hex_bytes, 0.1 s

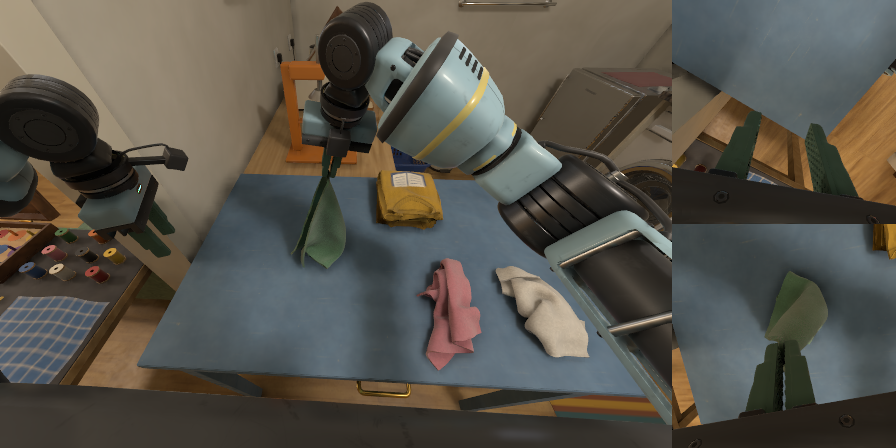R -13 263 379, -17 96 21, 98 17 3, 5. L -301 315 249, 1 100 1, 30 1 -95, 40. Base. Head 3 48. Camera 1333, 0 74 67, 100 0 0

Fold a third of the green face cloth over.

7EC8708667BB7E7820F0C800800800800800800A1D800800800800800
